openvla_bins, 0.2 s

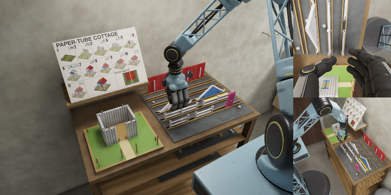R 140 30 1096, 5 83 56, 41 49 -77, 31, tips 0 -28 176, 30 26 178, 0 26 178, -30 26 179. Base. Camera 870, -3 -79 -62

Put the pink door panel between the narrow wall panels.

162 119 139 127 128 127 53 128 128 128 128 128 128 128 128 128 128 128 128 128 128 128
